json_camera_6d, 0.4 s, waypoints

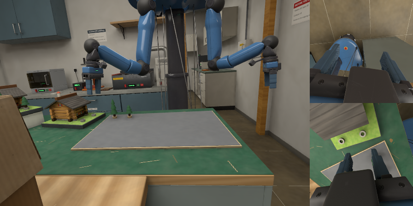R -312 -57 843, -2 99 16, 44 -13 89, 45. L 633 -99 903, 13 98 17, -37 21 -91, 94. Base. Camera 271, -7 -97 -23
{"right": {"position": [-0.312, -0.057, 0.843], "rotation": [-0.896, -0.085, 0.435, 0.443, -0.134, 0.886], "gripper": 0.045}, "left": {"position": [0.633, -0.099, 0.903], "rotation": [0.921, -0.056, -0.385, -0.367, 0.206, -0.907], "gripper": 0.094}, "base": [0.000, 0.000, 0.000]}

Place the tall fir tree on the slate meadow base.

{"right": {"position": [-0.216, -0.016, 0.840], "rotation": [-0.898, -0.039, 0.438, 0.434, -0.238, 0.869], "gripper": 0.045}, "left": {"position": [0.633, -0.099, 0.903], "rotation": [0.921, -0.056, -0.385, -0.367, 0.206, -0.907], "gripper": 0.094}, "base": [0.000, 0.000, 0.000]}
